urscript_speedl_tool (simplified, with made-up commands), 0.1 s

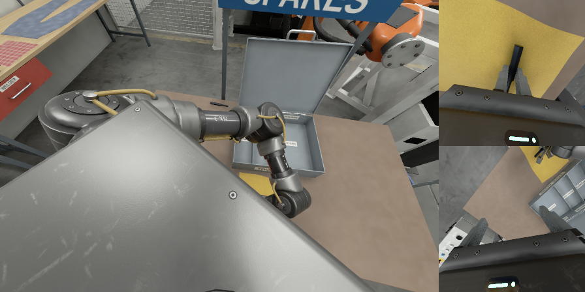R 445 243 17, 0 100 0, -74 0 67, 110. L 170 723 50, 0 100 0, -20 0 -98, 16. Base. Head 42 62. Camera 1560, 0 88 47, 100 0 0

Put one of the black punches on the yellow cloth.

right: speedl(in_tool([0.000, 0.000, 0.000, 0.00, 0.00, 0.00]), a=5)
right: rq_move(0)
left: speedl(in_tool([-0.001, -0.001, 0.011, 0.00, 0.00, 0.00]), a=5)
left: rq_move(231)
set_base([0.000, 0.000, 0.00])
set_head([0.00, 0.00])
